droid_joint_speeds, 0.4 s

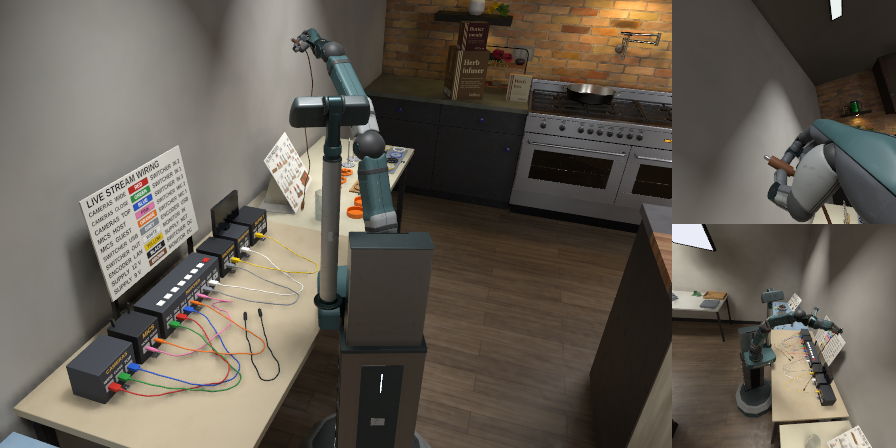R joints -24 14 42 34 49, 614 287 1670, 54 74 -39, 80 -31 52, 2, tips 18 34 106, 19 56 108, 6 45 63. Torso joints 647. Base. Camera -1432 241 2043, 88 -5 -48, -4 -100 3

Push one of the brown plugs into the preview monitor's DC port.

[0.00, 0.00, 0.00, 0.00, 0.00, 1.00, 0.000, 0.000, 0.000, 0.000, 0.000, 0.000, 0.000, 0.000, 0.000, 0.000, 0.000, 0.000, 0.000]
